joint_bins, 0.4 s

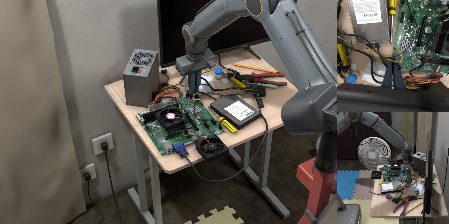R joints -4 47 89 -1 38 8, 772 44 25, 9 0 -100, 5 100 1, 6. Torso joints 456. Camera -564 814 1312, 67 -33 -67, -48 -88 -4

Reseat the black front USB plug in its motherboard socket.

128 130 128 128 127 127 1 128
